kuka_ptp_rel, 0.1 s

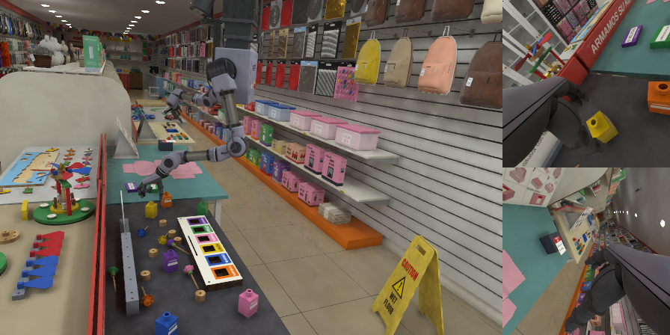R joints 40 38 49 158 69 -154, 542 -698 329, -35 -46 -82, 62 -77 16, 96, tips 15 -12 123, 26 105 124, 5 106 125, -16 106 122, -40 102 103. L joints -24 6 103 6 -42 -2, 329 295 107, 0 0 -100, -100 5 0, 76, tips 15 -1 124, 25 -92 125, 5 -92 125, -11 -40 66, -27 -38 59. Torso joints 696. Base. Camera -300 1752 745, 10 -95 -28, -99 -13 8

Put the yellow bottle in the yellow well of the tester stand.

L: PTP_REL {A1 0.16, A2 -0.23, A3 -0.59, A4 -0.76, A5 0.43, A6 0.92}
L: GRIP(74.8)
L: SET_thumb({thumb_x 0.0, thumb_y -1.4, thumb_z -0.1})
L: SET_index({index_x 0.0, index_y 2.1, index_z 0.2})
L: SET_middle({middle_x 0.0, middle_y 1.2, middle_z 0.0})
